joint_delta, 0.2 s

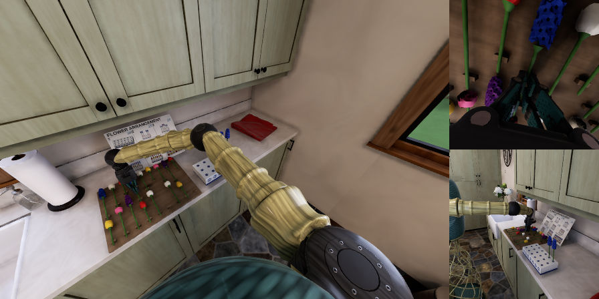R joints 87 6 71 64 101 76 48, 838 118 39, -12 -2 -99, 14 -99 0, 5. Torso joints 831. Base. Camera 123 -45 770, 65 -41 -64, -53 -85 0

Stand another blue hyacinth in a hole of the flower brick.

R530523492568464464550495 B500500500
